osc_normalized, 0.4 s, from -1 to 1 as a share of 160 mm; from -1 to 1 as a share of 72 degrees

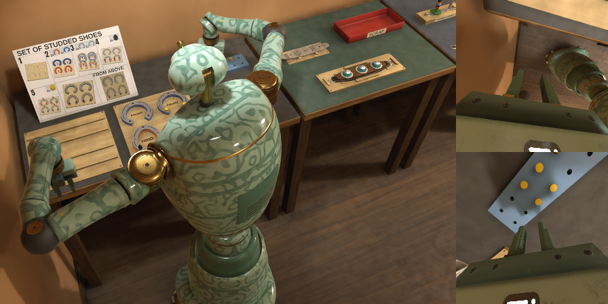R 520 -427 72, 1 1 -100, -78 -62 -1, 26. L 343 400 126, 0 0 -100, -38 -93 1, 35. Base. Camera -628 595 1303, 46 -45 -77, -70 -71 -1

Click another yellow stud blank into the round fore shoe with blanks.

[0.077, -0.641, -0.026, 0.000, 0.000, 0.000, 0.53, 0.000, 0.000, 0.000, 0.000, 0.000, 0.000, 0.37, 0.000, 0.000, 0.000]
